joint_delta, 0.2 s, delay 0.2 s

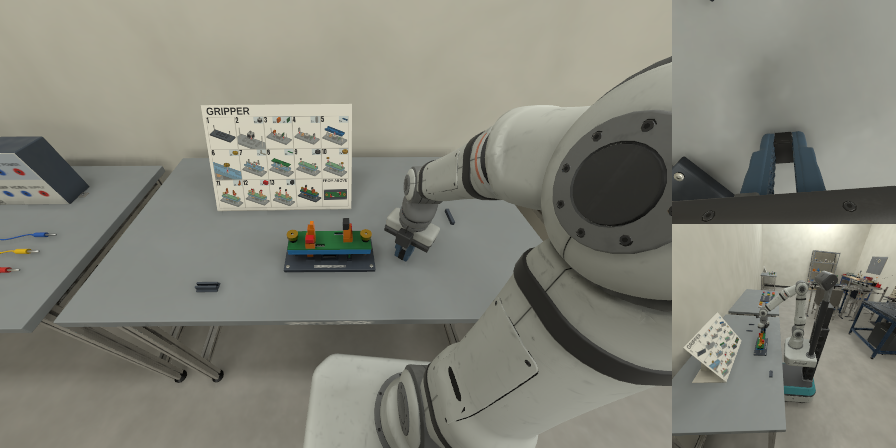R joints -2 -1 134 0 47 36, 388 13 14, 0 0 -100, -55 -83 0, 14. Torso joints 328. Base. Camera 3 156 524, 68 6 -73, 8 -100 0

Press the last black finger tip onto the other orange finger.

R495482480500538505492 B500500500
